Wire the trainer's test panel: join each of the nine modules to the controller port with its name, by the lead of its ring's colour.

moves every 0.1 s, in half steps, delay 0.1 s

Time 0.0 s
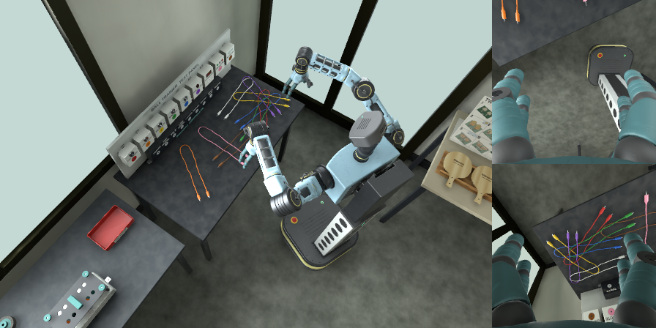C563 R570837531500600500415500447111t519434631i519566631m481566631r481434631e638801502 L516838433500600500585500553112t519566631i519434631m481434631r481566631e542796363

R504500498 L504498498
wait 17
R504498500t500501500i500499500m500499500r500501500 L502498500t500499500i500501500m500501500r500499500
R504494500t500512500i500488500m500488500r500512500 L502496500t500488500i500512500m500512500r500488500
R504492498 L502492500
R504492498t500511500i500489500m500489500r500511500 Lt500489500i500511500m500511500r500489500
Rt500511499i500490499m500490499r500510499 Lt500489500i500511500m500511500r500489500
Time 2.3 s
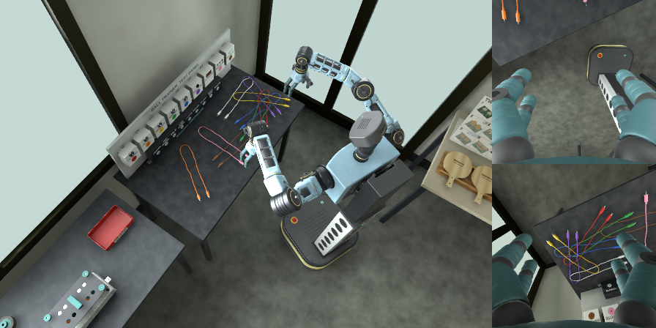C563 R570837531500600500415500447094t519445631i519556632m481556632r481444632e638801502 L516837434500600500585500553095t519555631i519444631m481444631r481556631e542796363

Rt500511500i500490500m500490500r500510500 L504496498t500489500i500511500m500511500r500489500
Rt500511500i500489500m500489500r500511500 Lt500489500i500511500m500511500r500489500
Rt500512500i500489500m500489500r500511500 Lt500489500i500511500m500511500r500489500
Rt500511500i500489500m500489500r500511500 Lt500489500i500511500m500511500r500489500
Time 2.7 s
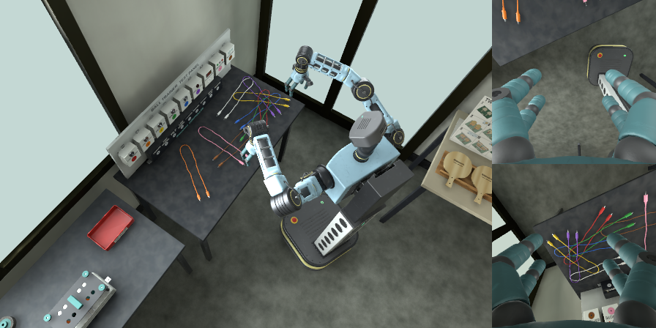C563 R570836531500600500415500447070t519458631i519544631m481544631r481456631e638801501 L516837433500600500585500553071t519542631i519456631m481456631r481544631e542796363

Rt500512500i500489500m500489500r500511500 Lt500489500i500511500m500511500r500489500
Rt500512500i500488500m500488500r500512500 Lt500488500i500511500m500511500r500489500
R506498498t500512500i500488500m500488500r500512500 L504498498t500488500i500512500m500512500r500488500
Rt500508500i500488500m500488500r500512500 L506498498t500489500i500512500m500512500r500488500
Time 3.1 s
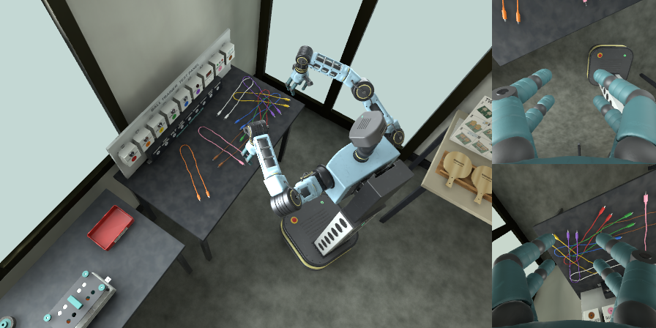C563 R570836531500600500415500447042t519473631i519531632m481531632r481469632e638801501 L516837433500600500585500553044t519528632i519468632m481468632r481532632e542796363

Rt500506500i500492500m500492500r500508500 Lt500494499i500511499m500511499r500489499
R506500498i500494500m500494500r500506500 Lt500496499i500506499m500506499r500494499
Rt500504499i500494498m500494498r500506498 Lt500496499i500505499m500505499r500495499
Rt500511496i500484494m500484494r500516494 Lt500490497i500513496m500513496r500487496
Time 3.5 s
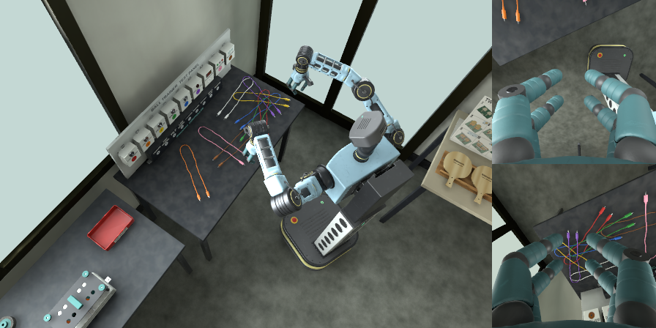C563 R570836531500600500415500447025t519480631i519522632m481522632r481478632e638801502 L516837433500600500585500553024t519520631i519479631m481479631r481521631e543796363

Rt500501500i500498500m500498500r500502500 Lt500497499i500506498m500506498r500494498
R504498498t500497501 Lt500503501i500499501m500499501r500501501
R504494498 L504494498
R504482498e498484500 L504480498e500482502
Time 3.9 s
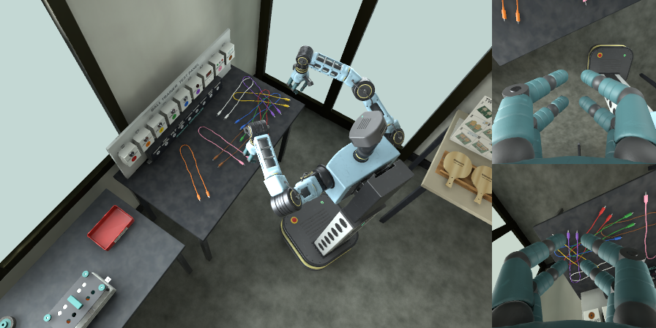C563 R570836531500600500415500447018t519482631i519517630m481517630r481483630e638801502 L516837433500600500585500553016t519517630i519484630m481484630r481516630e543796363

R504466498e498468500 L504466500e500466502
R504458498e500456500 L504456500e498454502
R504462498e498462500 L504462500e498460502
hold
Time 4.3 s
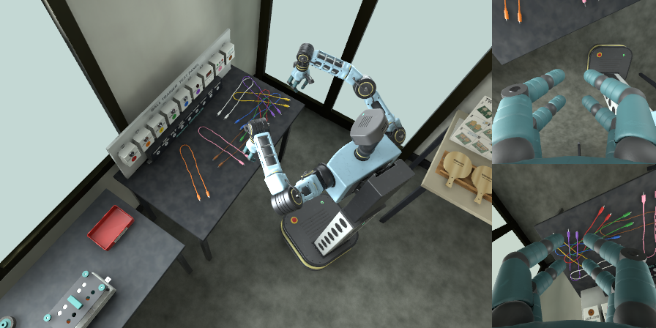C563 R570832531500600500415500447021t519481631i519518631m481518631r481482631e638797502 L516832433500600500585500553021t519519631i519482631m481482631r481518631e543792363

L502488498
hold
hold
hold
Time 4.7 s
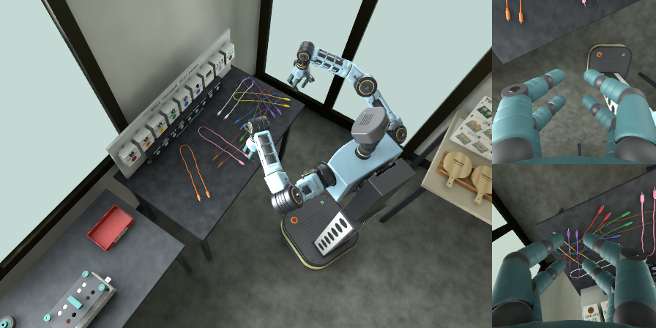C563 R570830531500600500415500447021t519481631i519518631m481518631r481482631e638794502 L516830433500600500585500553021t519519631i519482631m481482631r481518631e543789363

hold
B503500504
R504498500 B508501512
B516503524
B524505536
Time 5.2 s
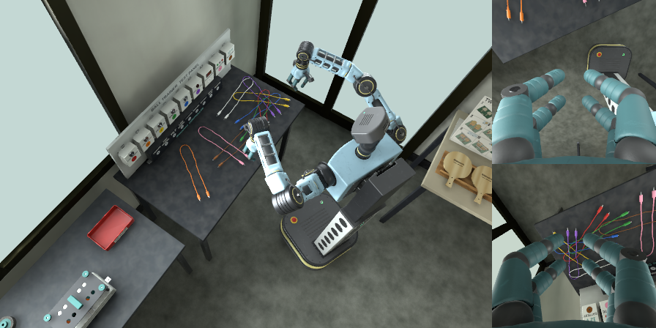C563 R568829531500600500416500445021t519481631i519518631m481518631r481482631e636794503 L516830432500600500584500555021t519519631i519482631m481482631r481518631e543789363

B532506548
L498500502 B538507557
B543509565
B548510571
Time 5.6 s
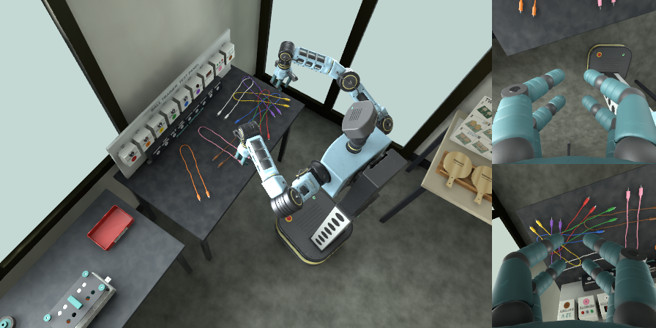C563 R545830530500600500424500435021t519481631i519518631m481518631r481482631e616794510 L505830426500600500576500565021t519519631i519482631m481482631r481518631e541789360

B551511576
B553512580
B554512582
B554512581
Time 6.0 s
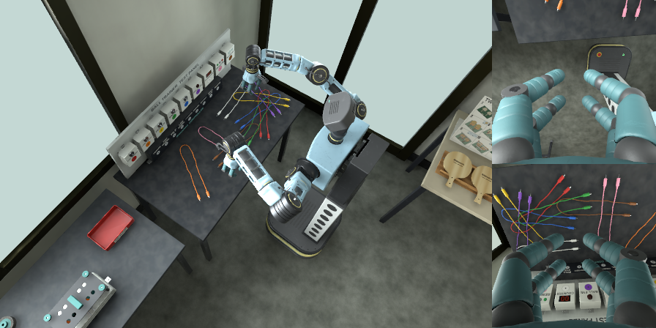C563 R507830522500600500440500420021t519481631i519518631m481518631r481482631e581794518 L491830412500600500560500580021t519519631i519482631m481482631r481518631e541789355

B552512578
B549511574
B545510569
B541508562
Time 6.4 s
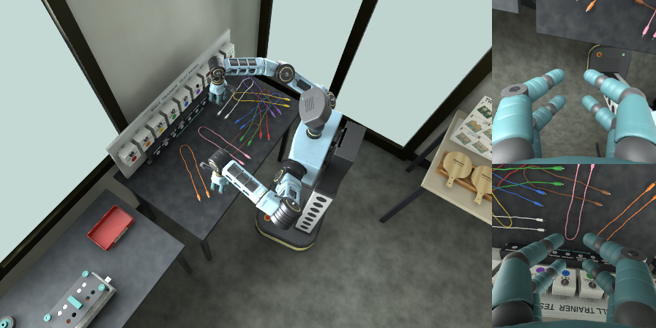C563 R469830504500600500460500409021t519481631i519518631m481518631r481482631e543794518 L479830393500600500540500592021t519519631i519482631m481482631r481518631e541789349

B535507553
B528505543
B521504532
B514502520
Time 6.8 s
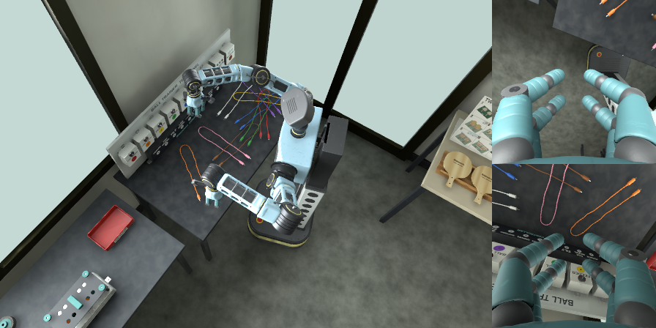C563 R447830487501600500475500403021t519481631i519518631m481518631r481482631e517794512 L474830379500600500525500597021t519519631i519482631m481482631r481518631e543789346

hold
hold
hold
hold
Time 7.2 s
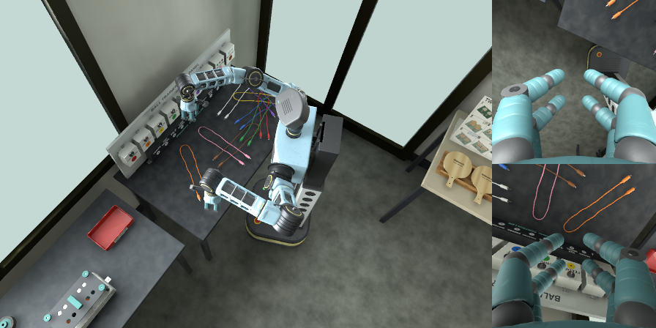C563 R442829483500600500478500402021t519481631i519518631m481518631r481482631e512794511 L474830376500600500522500598021t519519631i519482631m481482631r481518631e543789345

hold
hold
L502500504
L501504516506500498500
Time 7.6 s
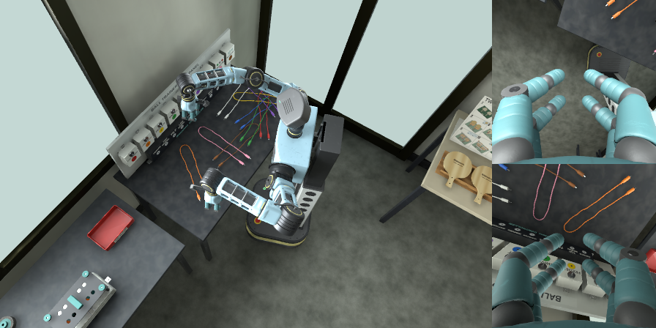C563 R442829483500600500478500402021t519481631i519518631m481518631r481482631e511794510 L474830376500600500522500598021t519519631i519482631m481482631r481518631e542789345

L495514538518496495500
L488530565535492490500e466508494
L479542597551486483500e453514491
L475548627570478477500e441522488
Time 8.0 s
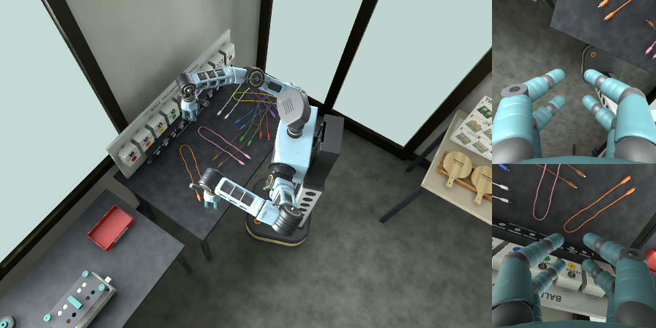C563 R443829483500600500478500402021t519481631i519518631m481518631r481482631e511794510 L473832380502600507520492598021t519519631i519482631m481482631r481519631e540790345

L472544652587466466500e429534483
L464532670602450451500e419548480
L450518675613430433500e413562478
L425504661618408414500e414580474
